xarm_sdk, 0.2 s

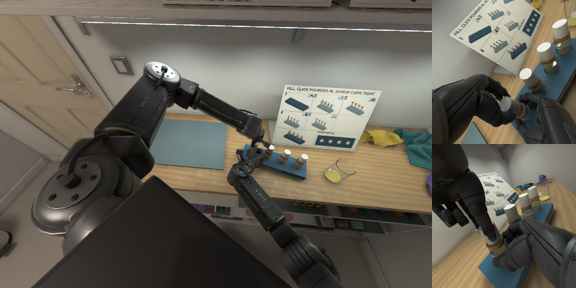R 545 133 908, 73 51 -45, 57 -82 0, 29, tips 12 17 104, 20 58 105, 5 59 106, -8 36 47, -18 35 43. L 549 138 959, -1 1 -100, -100 6 1, 22, tips 13 -19 104, 20 -55 105, 5 -52 105, -8 -34 55, -18 -32 50. Base. Head 36 52. Camera 114 45 1479, 50 36 -79, 59 -81 0
right.set_servo_cartesian([544.8, 132.9, 907.8, -179.6, -63.3, 34.3])
right.set_gripper_position(305)
right.move_thumb(11.9, 16.8, 104.4)
right.move_index(19.8, 58.0, 105.5)
right.move_middle(4.8, 58.7, 105.5)
right.move_ring(-8.5, 36.3, 47.1)
right.move_little(-18.1, 34.6, 43.2)
left.set_servo_cartesian([548.8, 138.2, 959.0, 179.4, 0.3, -93.5])
left.set_gripper_position(233)
left.move_thumb(13.0, -18.9, 104.4)
left.move_index(20.1, -54.9, 105.5)
left.move_middle(5.3, -52.3, 105.2)
left.move_ring(-8.1, -33.5, 55.2)
left.move_little(-17.9, -32.5, 49.7)
base.move(0.0, 0.0, 0.0)
head.move(35.9, 52.2)

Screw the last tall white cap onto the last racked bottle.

right.set_servo_cartesian([545.4, 133.4, 907.3, -179.7, -63.3, 34.3])
right.set_gripper_position(148)
right.move_thumb(14.3, 46.9, 94.3)
right.move_index(18.3, 44.2, 101.6)
right.move_middle(4.4, 43.8, 100.1)
right.move_ring(-8.6, 36.5, 46.9)
right.move_little(-17.7, 34.6, 43.2)
left.set_servo_cartesian([548.2, 138.1, 959.3, 179.5, -0.5, -123.0])
left.set_gripper_position(46)
left.move_thumb(15.0, -42.9, 96.4)
left.move_index(18.1, -41.9, 100.5)
left.move_middle(4.3, -43.3, 100.2)
left.move_ring(-8.1, -33.5, 52.2)
left.move_little(-16.9, -32.5, 47.7)
base.move(-0.1, 0.0, 0.0)
